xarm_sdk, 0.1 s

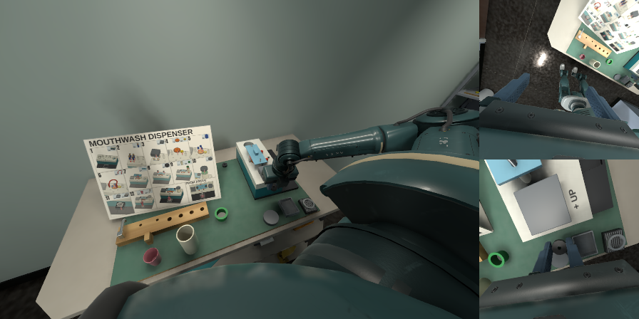R 344 -383 125, 19 -9 -98, -42 -91 0, 27. L 392 278 620, 0 0 -100, 0 -100 0, 110. Base. Head -35 42. Camera 98 -48 619, 61 -43 -67, -57 -82 0
right.set_servo_cartesian([344.1, -382.7, 125.1, 180.0, -12.1, -24.8])
right.set_gripper_position(208)
left.set_servo_cartesian([392.4, 278.1, 620.0, -180.0, 0.0, 0.0])
left.set_gripper_position(850)
base.move(0.0, 0.0, 0.0)
head.move(-35.0, 42.0)

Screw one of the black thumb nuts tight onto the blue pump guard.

right.set_servo_cartesian([360.0, -386.2, 170.4, 180.0, -12.2, -22.5])
right.set_gripper_position(0)
left.set_servo_cartesian([392.4, 278.0, 620.1, -180.0, -0.1, 0.0])
base.move(0.0, 0.1, 0.0)
head.move(-34.9, 42.0)
